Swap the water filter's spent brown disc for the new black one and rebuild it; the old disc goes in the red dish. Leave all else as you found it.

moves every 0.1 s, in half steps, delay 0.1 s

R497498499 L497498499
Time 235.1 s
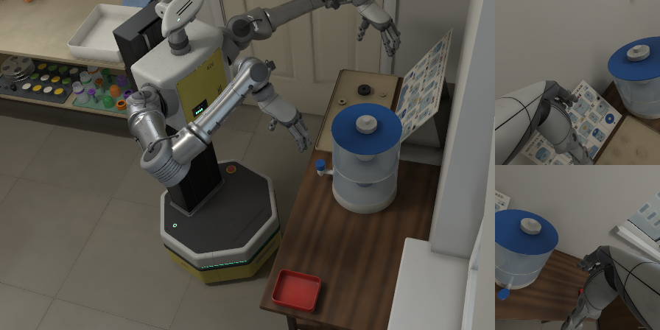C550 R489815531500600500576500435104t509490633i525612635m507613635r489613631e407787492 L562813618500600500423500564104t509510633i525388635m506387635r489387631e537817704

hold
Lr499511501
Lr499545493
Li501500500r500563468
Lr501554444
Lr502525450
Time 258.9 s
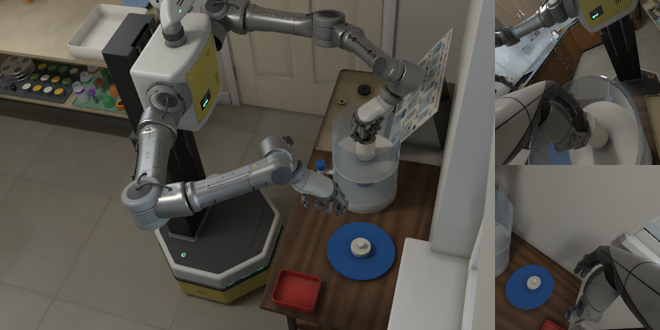C550 R508824473500600500595500468067t512509634i526592636m507593636r489543571e400779455 L547841549500600500595500530033t514475634i525426635m507425635r489456571e525796625

Lt501497500m500500501
Lt501496500i500499500m500499500
hold
Lt500498500i500503499m500503499
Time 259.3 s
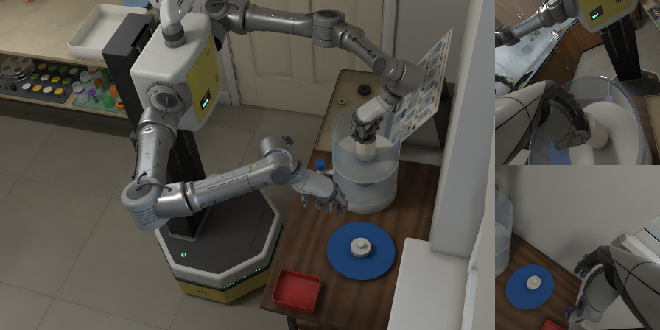C550 R508824473500600500595500468067t512509634i526592636m507593636r489543571e400779455 L547841549500600500595500530028t515471634i525428636m507426636r489456571e525796625

Lt500494499i500508499m500506499r500500498
Lt500490498m500508498r500500497
Lt501487496i499508498m499508497r500500497
Lt501486496r500500497
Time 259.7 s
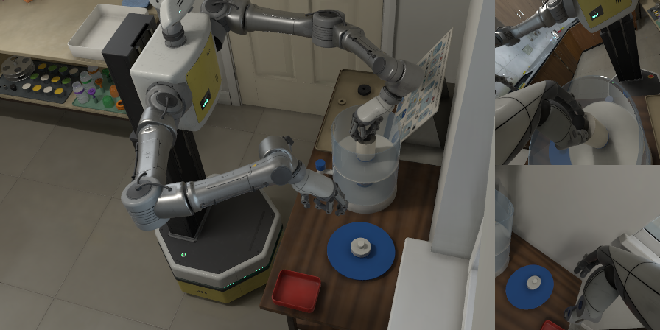C550 R508824473500600500595500468067t512509634i526592636m507593636r489543571e400779454 L547841549500600500595500530025t515471634i526430636m507428635r489456569e525796625

Lt501484496i498509498m499509497r500500497
Lt501484496r500500497
Lt501484496i499510498r500499497
Lt501484496i499510497r500499497
Lt501484496r500499497
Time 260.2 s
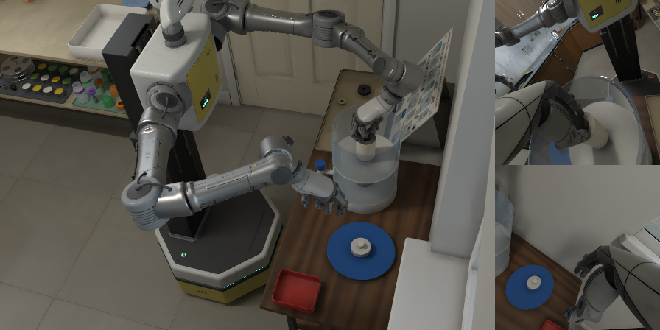C550 R508824473500600500595500468067t512509634i526592636m507593636r489543571e400779455 L547841549500600500595500530024t515470634i526430636m506429635r489456565e525796625

Lt501484496r500499497
Lt501482495i498510497m500509497
L499498504500498500500t501480493i498512496m500510496r500499498
Lt501479493m500511496r500499499
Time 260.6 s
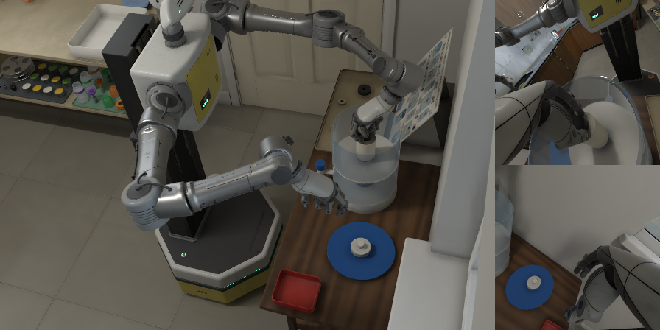C550 R508824473500600500595500468067t512509634i526592636m507593636r489543571e400779455 L547841549500600500595500530024t515470634i526431636m506429635r489454561e525796625

L497498505500496500500t501479493
L497498503500472500500t501480494
L499498503499428498500t501479494e527508586
L499496504499396498500t501479494
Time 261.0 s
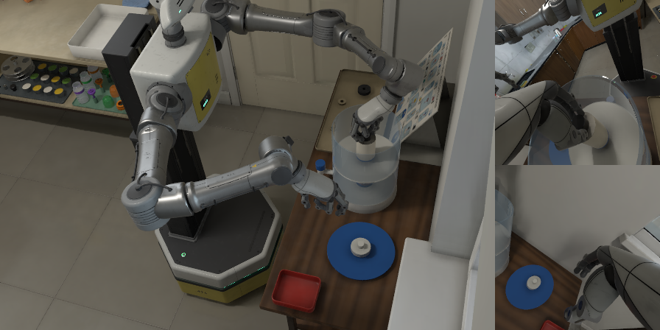C550 R508824473500600500595500468067t512509634i526592636m507593636r489543571e400779455 L547841549500600500593500538024t515470634i526431636m507429635r489453560e526797628

L498496507498382501500t501479494
L499498504496384501500t501479493
L499498503496388499500t501480494e506472587
L499498503497392499500t501480494
